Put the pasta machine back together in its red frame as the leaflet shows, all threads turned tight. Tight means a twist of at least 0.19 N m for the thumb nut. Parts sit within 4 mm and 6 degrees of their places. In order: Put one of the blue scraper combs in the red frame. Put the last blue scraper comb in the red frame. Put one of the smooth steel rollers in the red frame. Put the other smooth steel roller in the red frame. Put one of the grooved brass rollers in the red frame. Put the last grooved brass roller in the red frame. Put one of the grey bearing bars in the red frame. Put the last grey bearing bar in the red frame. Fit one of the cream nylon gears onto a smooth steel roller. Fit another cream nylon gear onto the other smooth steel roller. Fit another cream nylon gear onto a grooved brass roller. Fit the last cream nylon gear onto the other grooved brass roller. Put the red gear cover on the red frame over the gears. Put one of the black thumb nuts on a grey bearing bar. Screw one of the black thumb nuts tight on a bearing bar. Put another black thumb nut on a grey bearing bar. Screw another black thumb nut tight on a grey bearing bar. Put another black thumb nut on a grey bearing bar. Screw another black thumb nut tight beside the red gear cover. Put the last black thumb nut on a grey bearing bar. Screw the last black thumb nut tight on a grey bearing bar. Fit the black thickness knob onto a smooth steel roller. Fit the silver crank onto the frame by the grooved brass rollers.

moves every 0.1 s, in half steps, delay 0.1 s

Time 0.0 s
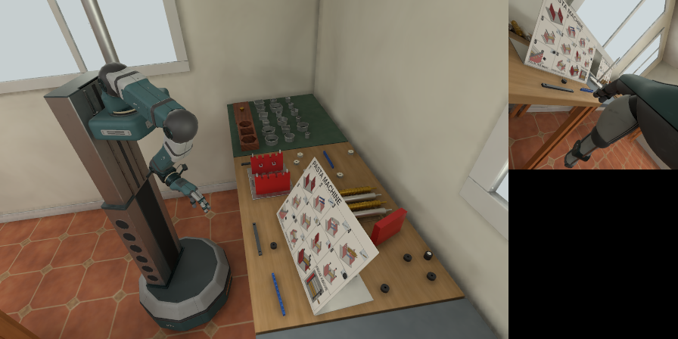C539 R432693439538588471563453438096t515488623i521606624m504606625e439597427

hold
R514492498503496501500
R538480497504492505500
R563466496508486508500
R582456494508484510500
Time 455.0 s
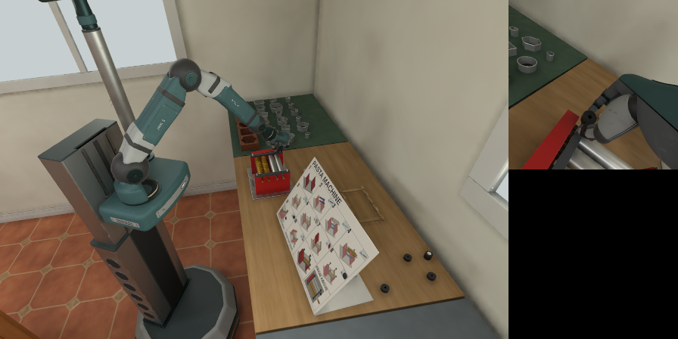C539 R517684517495596526597498526013t516527625i515567626m506543571e442571459

R499500504480474492500m500501502
R499500504480474492500m500501502
R499500504480472492500
R499500504480472492500
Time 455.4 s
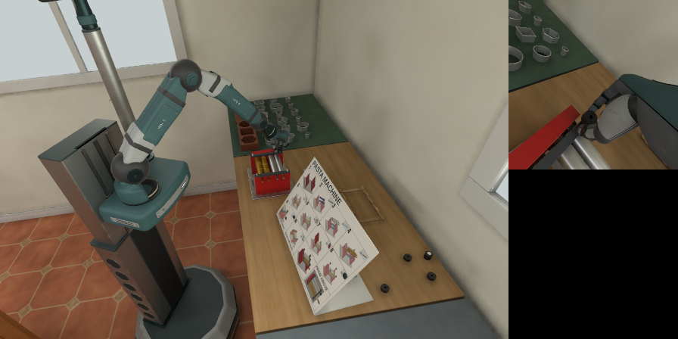C539 R517684517497599511590498544013t515527625i515567626m507543573e442572460

R496500507481474493500
R484498523489480497500
R471500536496486499500
R474500513500494500500
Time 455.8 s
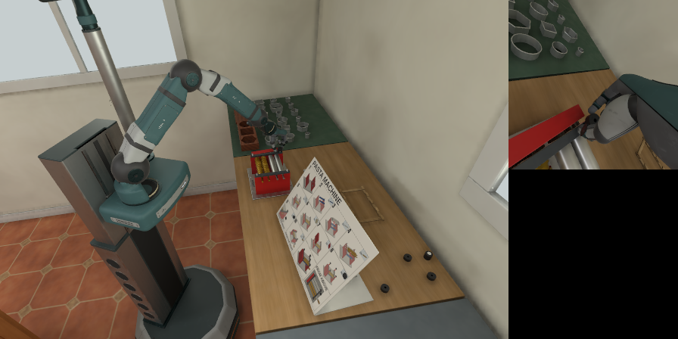C539 R515684520500600500581500559013t515527625i515567626m507543574e442572461

R487500476500502500500
R510498452501508501500
R527500448500512500500
R543502458500512500500
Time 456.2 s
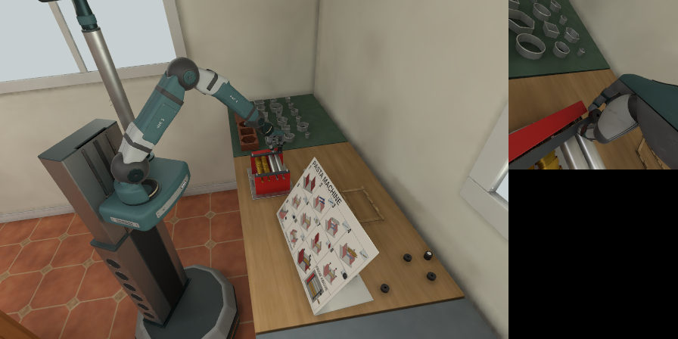C539 R514684517500600500582500558016t515527625i516574627m507543574e440571460

R545502473i499490498
R534498508500502500500i500493499
R515500536500496500500i500498500
R493500548500492500500i500501500
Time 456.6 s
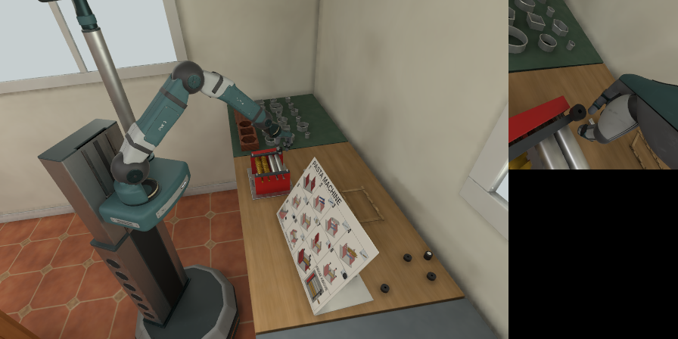C539 R521684515500600500584500555012t515527625i515565625m507543574e444573459

R470500549500490500500
R457498539500490500500t508505500i500501500
R455500524t510510499
R469500490
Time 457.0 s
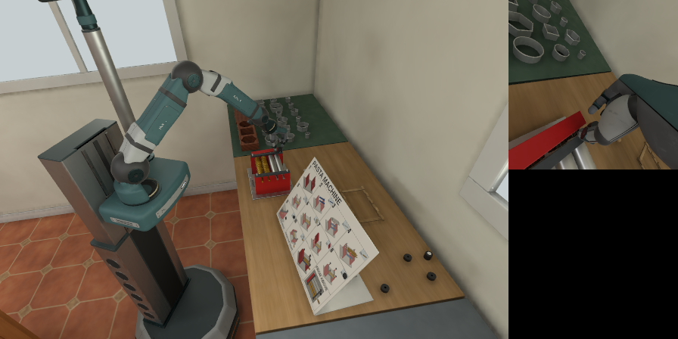C539 R515684523500600499580501560015t514525625i515566625m507544574e442574463

R485498461500504500500t501501500
R508498447500508500500t499499500
R528502450500512500500t498499500
R546502458500512500500
